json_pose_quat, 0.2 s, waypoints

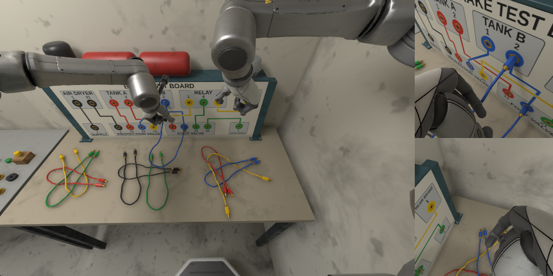R 555 -80 404, 44 36 -83, 0 -92 -39, 36, tips 13 14 126, 16 86 127, 7 47 80, -11 44 71. L 652 160 253, 21 -48 -85, -47 -81 34, 6, tips 17 -35 122, 18 -67 124, 7 -47 80, -11 -43 72. Base. Head -1 47. Camera 136 0 703, 68 -1 -73, -1 -100 0
{"right": {"position": [0.555, -0.080, 0.404], "rotation": [0.197, -0.955, 0.043, -0.220], "gripper": 0.036, "thumb": [0.013, 0.014, 0.126], "index": [0.016, 0.086, 0.127], "middle": [0.007, 0.047, 0.080], "ring": [-0.011, 0.044, 0.071]}, "left": {"position": [0.652, 0.160, 0.253], "rotation": [0.219, 0.938, -0.215, 0.162], "gripper": 0.006, "thumb": [0.017, -0.035, 0.122], "index": [0.018, -0.067, 0.124], "middle": [0.007, -0.047, 0.080], "ring": [-0.011, -0.043, 0.072]}, "base": [0.000, 0.000, 0.000], "head": [-0.011, 0.821]}

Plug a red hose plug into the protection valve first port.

{"right": {"position": [0.555, -0.080, 0.403], "thumb": [0.013, 0.015, 0.126], "index": [0.016, 0.087, 0.127]}, "left": {"position": [0.630, 0.141, 0.242], "rotation": [0.218, 0.919, -0.294, 0.144], "thumb": [0.016, -0.035, 0.122]}}
